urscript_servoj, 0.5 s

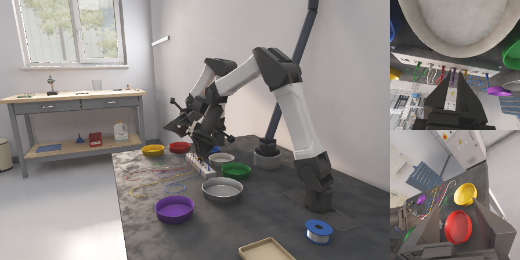R joints -62 -13 157 45 18 111, 288 -354 112, 82 49 -31, 31 -82 -48, 75. L joints 70 24 94 50 119 66, 245 -61 41, 52 0 -86, 0 100 1, 18. Camera 568 732 372, -34 -91 -25, -93 36 -2
servoj([-1.0775, -0.2346, 2.7367, 0.7871, 0.3156, 1.9386]) # right
rq_move(0) # right
servoj([1.2154, 0.4199, 1.6491, 0.8696, 2.0801, 1.1581]) # left
rq_move(194) # left

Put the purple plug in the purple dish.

servoj([1.2151, 0.4199, 1.6490, 0.8659, 2.0786, 1.1586]) # left
rq_move(254) # left
